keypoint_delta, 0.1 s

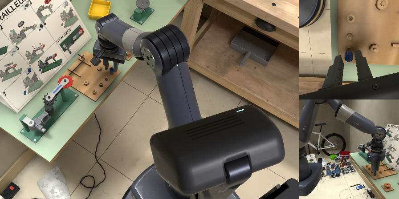R -79 1096 742, 0 100 -1, -97 0 24, 24. Base. Camera 1147, 5 87 49, 100 -6 0

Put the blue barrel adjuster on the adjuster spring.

R500506501501501499501501499 B500500500
